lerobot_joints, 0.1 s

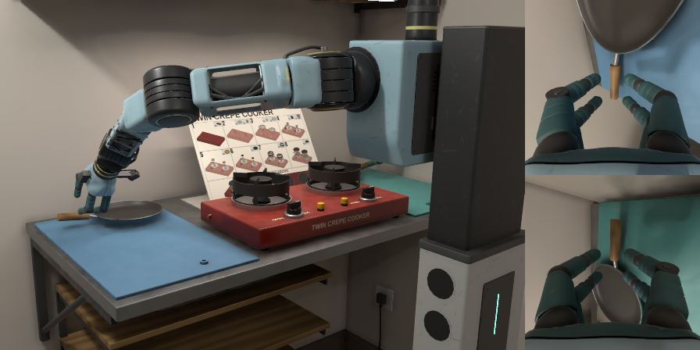R joints 51 66 -64 69 -115 30 7, 633 -524 82, 71 -11 -70, -71 -10 -70, 30, tips 19 -23 131, 19 23 131, -19 23 131, -19 -23 131. L joints 83 65 -110 74 -117 23 -149, 642 481 82, 70 10 -70, -71 9 -70, 30, tips 19 23 131, 19 -23 131, -19 -23 131, -19 23 131. Torso joints 709. Base. Camera -664 938 464, 77 -59 -23, -60 -80 1
{"right_j1.pos": 51.0, "right_j2.pos": 66.3, "right_j3.pos": -64.4, "right_j4.pos": 69.4, "right_j5.pos": -114.7, "right_j6.pos": 30.3, "right_j7.pos": 7.2, "right_grip.pos": 27, "right_thumb_x.pos": 18.8, "right_thumb_y.pos": -23.1, "right_thumb_z.pos": 131.0, "right_index_x.pos": 18.6, "right_index_y.pos": 23.1, "right_index_z.pos": 131.1, "right_middle_x.pos": -18.6, "right_middle_y.pos": 23.3, "right_middle_z.pos": 130.8, "right_ring_x.pos": -18.6, "right_ring_y.pos": -23.3, "right_ring_z.pos": 130.9, "left_j1.pos": 82.9, "left_j2.pos": 65.0, "left_j3.pos": -109.8, "left_j4.pos": 74.1, "left_j5.pos": -117.1, "left_j6.pos": 22.6, "left_j7.pos": -149.5, "left_grip.pos": 27, "left_thumb_x.pos": 18.6, "left_thumb_y.pos": 22.9, "left_thumb_z.pos": 131.1, "left_index_x.pos": 18.6, "left_index_y.pos": -23.2, "left_index_z.pos": 131.2, "left_middle_x.pos": -18.6, "left_middle_y.pos": -23.3, "left_middle_z.pos": 130.8, "left_ring_x.pos": -18.6, "left_ring_y.pos": 23.3, "left_ring_z.pos": 131.4, "t1.pos": 708.5, "forward.pos": 0.0, "left.pos": 0.0, "turn_left.pos": 0.0}

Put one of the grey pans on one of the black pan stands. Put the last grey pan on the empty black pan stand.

{"right_j1.pos": 50.2, "right_j2.pos": 64.2, "right_j3.pos": -64.6, "right_j4.pos": 65.3, "right_j5.pos": -114.2, "right_j6.pos": 27.3, "right_j7.pos": 6.2, "right_grip.pos": 27, "right_thumb_x.pos": 18.8, "right_thumb_y.pos": -23.1, "right_thumb_z.pos": 131.0, "right_index_x.pos": 18.6, "right_index_y.pos": 23.2, "right_index_z.pos": 131.1, "right_middle_x.pos": -18.6, "right_middle_y.pos": 23.4, "right_middle_z.pos": 130.8, "right_ring_x.pos": -18.6, "right_ring_y.pos": -23.3, "right_ring_z.pos": 130.9, "left_j1.pos": 80.8, "left_j2.pos": 63.2, "left_j3.pos": -110.1, "left_j4.pos": 70.3, "left_j5.pos": -117.6, "left_j6.pos": 19.3, "left_j7.pos": -149.4, "left_grip.pos": 27, "left_thumb_x.pos": 18.5, "left_thumb_y.pos": 23.0, "left_thumb_z.pos": 131.1, "left_index_x.pos": 18.6, "left_index_y.pos": -23.2, "left_index_z.pos": 131.1, "left_middle_x.pos": -18.6, "left_middle_y.pos": -23.3, "left_middle_z.pos": 130.7, "left_ring_x.pos": -18.6, "left_ring_y.pos": 23.6, "left_ring_z.pos": 131.3, "t1.pos": 708.6, "forward.pos": -0.2, "left.pos": -0.1, "turn_left.pos": 0.0}
